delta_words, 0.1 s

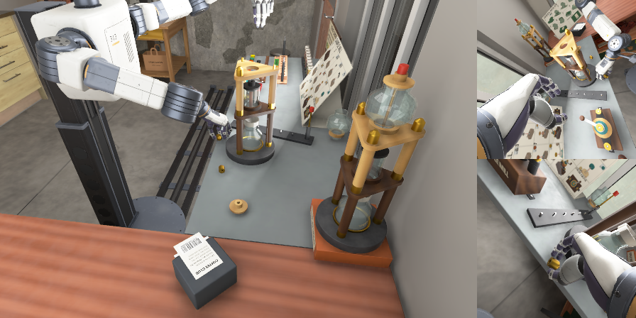R -85 690 1058, 0 100 0, 97 0 25, 27, tips 15 26 124, 24 68 125, 6 68 125, -10 40 66, -22 39 59. L 78 287 1283, 0 100 0, -21 0 98, 45, tips 15 -16 125, 23 -77 125, 6 -77 125, -10 -40 66, -22 -39 60. Base. Camera 710, 0 61 79, 100 0 0

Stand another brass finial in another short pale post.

R down 2 tipaway 0 close 7t500503500i500495500m500495500r500500500l500500500 L right 0 close 1t500500500i500500500m500500500r500500500l500500500 B500500500
